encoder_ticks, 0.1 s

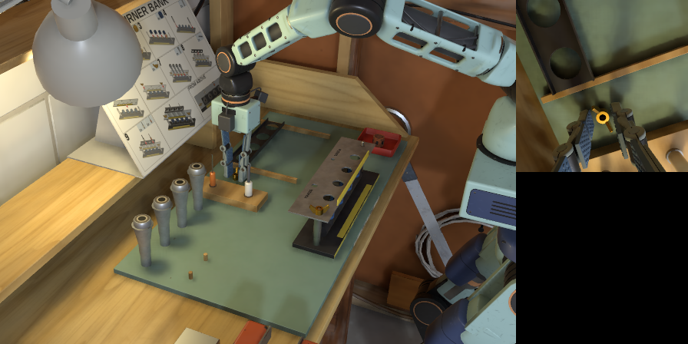R joints -28 64 -41 79 47 54 71, 618 40 36, 0 0 -100, -100 8 0, 26. Torso joints 378. Base. Camera 55 1199 835, 34 -78 -53, -91 -41 2
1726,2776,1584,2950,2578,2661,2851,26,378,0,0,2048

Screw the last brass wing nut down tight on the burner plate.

1726,2776,1584,2950,2578,2661,2852,0,378,0,0,2048
